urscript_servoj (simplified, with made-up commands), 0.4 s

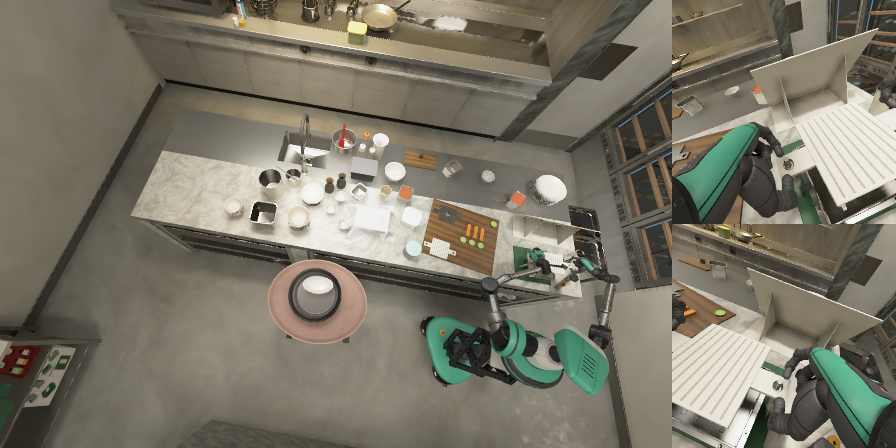R joints 59 37 -29 70 66 -76 10, 632 -250 198, -6 36 -93, 99 16 0, 16, tips 19 25 107, 21 67 109, 6 45 62, -10 43 56, -22 42 50. L joints 69 16 -59 84 38 -77 72, 597 -38 201, 6 -36 -93, -99 -17 0, 16, tips 17 -24 108, 18 -66 108, 6 -45 63, -10 -43 56, -22 -42 51. Torso joints 372. Base. Camera -291 1142 1925, 37 8 -93, 32 -95 5
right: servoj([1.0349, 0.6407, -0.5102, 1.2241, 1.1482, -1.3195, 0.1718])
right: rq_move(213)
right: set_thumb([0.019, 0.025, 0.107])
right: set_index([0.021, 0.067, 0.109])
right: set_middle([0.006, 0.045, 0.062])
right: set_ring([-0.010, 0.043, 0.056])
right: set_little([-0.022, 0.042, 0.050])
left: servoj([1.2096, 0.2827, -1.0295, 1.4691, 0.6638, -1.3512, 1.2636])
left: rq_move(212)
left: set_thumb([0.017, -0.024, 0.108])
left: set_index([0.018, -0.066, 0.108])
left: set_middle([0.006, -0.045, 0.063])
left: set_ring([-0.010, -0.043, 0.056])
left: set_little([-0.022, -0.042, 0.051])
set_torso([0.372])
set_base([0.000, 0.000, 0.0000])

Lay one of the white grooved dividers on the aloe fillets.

right: servoj([1.0247, 0.6406, -0.5093, 1.2248, 1.1486, -1.3108, 0.1666])
right: rq_move(254)
right: set_thumb([0.022, 0.045, 0.098])
right: set_index([0.021, 0.047, 0.097])
right: set_ring([-0.011, 0.043, 0.056])
left: servoj([1.2061, 0.2827, -1.0302, 1.4679, 0.6620, -1.3486, 1.2635])
left: rq_move(253)
left: set_thumb([0.020, -0.045, 0.097])
left: set_index([0.021, -0.047, 0.098])
left: set_middle([0.006, -0.045, 0.064])
left: set_ring([-0.010, -0.044, 0.055])
